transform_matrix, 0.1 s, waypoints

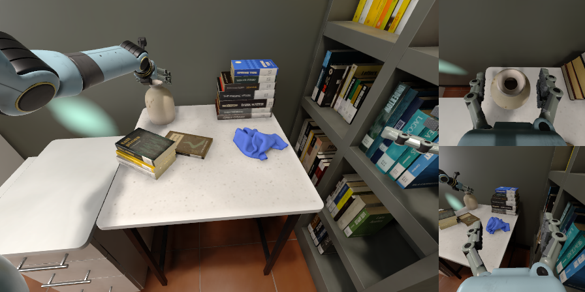R 614 -26 1031, 50 87 -7, 87 -49 5, 104. L 556 745 931, 57 54 -62, 69 -73 0, 95. Head 40 41. Camera 137 55 1243, 58 49 -66, 64 -77 0
right matrix: -0.005 0.868 0.497 0.614 0.084 -0.494 0.865 -0.026 0.996 0.046 -0.071 1.031; gripper: 0.104
left matrix: 0.451 0.687 0.570 0.556 0.423 -0.727 0.541 0.745 0.786 -0.003 -0.619 0.931; gripper: 0.095
head: 0.698 0.715

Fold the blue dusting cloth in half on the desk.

right matrix: -0.006 0.868 0.497 0.613 0.084 -0.495 0.865 -0.026 0.996 0.047 -0.070 1.032
left matrix: 0.455 0.675 0.581 0.547 0.413 -0.738 0.533 0.726 0.789 -0.002 -0.615 0.974; gripper: 0.099
